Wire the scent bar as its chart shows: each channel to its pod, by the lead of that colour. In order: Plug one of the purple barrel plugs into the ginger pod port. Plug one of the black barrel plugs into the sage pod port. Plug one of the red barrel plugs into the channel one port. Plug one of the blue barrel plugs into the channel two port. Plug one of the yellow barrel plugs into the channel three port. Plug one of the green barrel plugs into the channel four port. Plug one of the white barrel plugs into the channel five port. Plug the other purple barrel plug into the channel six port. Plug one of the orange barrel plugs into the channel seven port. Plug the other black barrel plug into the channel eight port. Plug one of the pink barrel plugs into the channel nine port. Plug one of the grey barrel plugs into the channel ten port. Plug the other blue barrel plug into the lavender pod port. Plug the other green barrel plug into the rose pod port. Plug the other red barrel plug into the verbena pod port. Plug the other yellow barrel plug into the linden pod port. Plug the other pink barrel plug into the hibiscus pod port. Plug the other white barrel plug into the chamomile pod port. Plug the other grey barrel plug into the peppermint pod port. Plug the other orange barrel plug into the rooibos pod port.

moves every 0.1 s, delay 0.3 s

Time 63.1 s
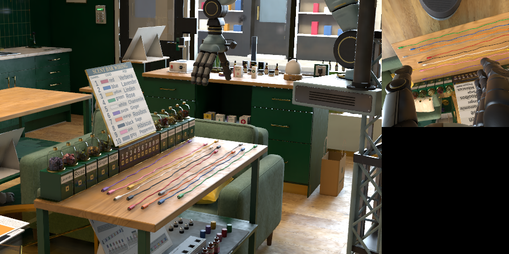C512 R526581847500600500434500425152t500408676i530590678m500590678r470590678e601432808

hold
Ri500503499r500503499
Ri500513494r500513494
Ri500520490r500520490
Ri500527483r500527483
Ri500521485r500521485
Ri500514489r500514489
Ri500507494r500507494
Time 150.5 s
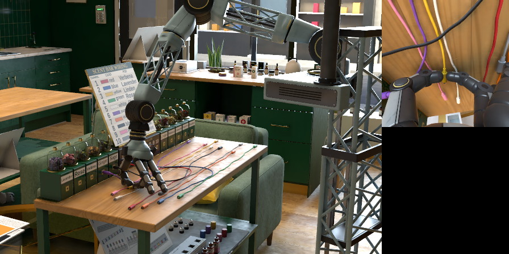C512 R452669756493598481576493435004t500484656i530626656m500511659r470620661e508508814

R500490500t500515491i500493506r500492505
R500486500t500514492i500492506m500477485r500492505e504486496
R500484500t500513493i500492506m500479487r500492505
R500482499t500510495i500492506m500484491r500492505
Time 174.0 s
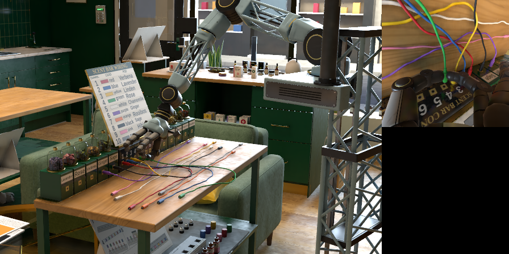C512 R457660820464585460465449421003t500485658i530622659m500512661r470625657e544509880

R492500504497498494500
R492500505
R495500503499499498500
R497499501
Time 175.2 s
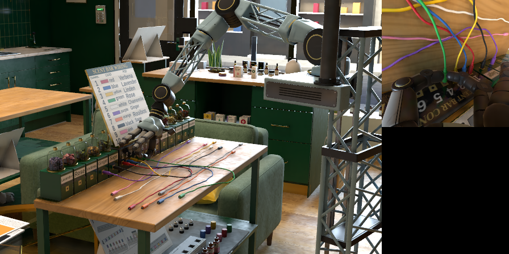C512 R453660822470585457464448422003t500485658i530623658m500512661r470626655e543513880

Rt500511493i500492506m500482488r500493506
Rt500515491i500492506m500477485r500492506
Rt500516490i500492506m500475483r500492506
R499500501t500517489i500492505m500474482r500492506
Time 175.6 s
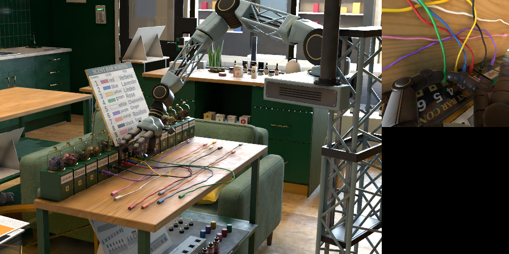C512 R453660822472585456465448422003t500485658i530618662m500512661r470621660e543514881

Ri500492505r500492506
R498500501500499500500i500492505
R497501502i500492505
R495501503501499500500i500492505r500492505
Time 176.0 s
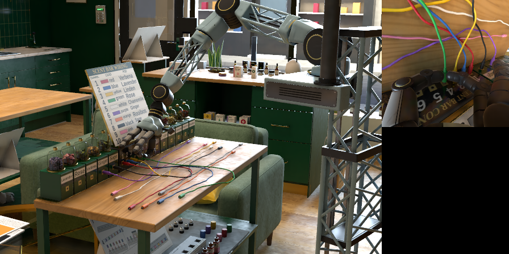C512 R453660822472585456465448422003t500485658i530609669m500511661r470617663e544514881

R494500503501499500500i500491504
R492500504501498499500
R491500504
R490500505
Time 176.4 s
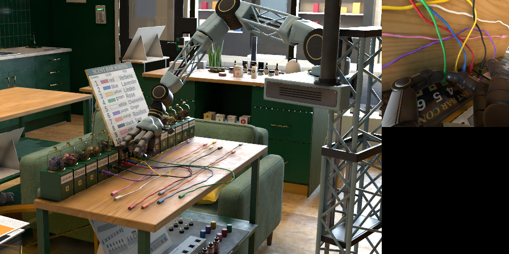C512 R452660822472585455467448422003t500485658i530599674m500511661r470616663e544515882

R489500505501500500500
R489500505
R490500504
hold
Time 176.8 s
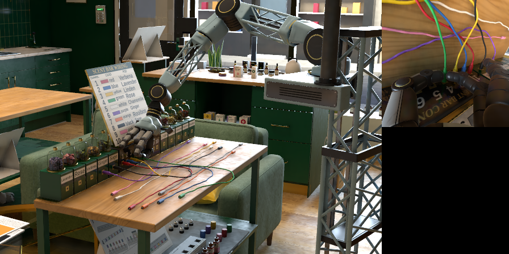C512 R451660823474585454469448421003t500485658i530595676m500511661r470616663e544516882

R493500503
R496500502
R498500501
R499500500
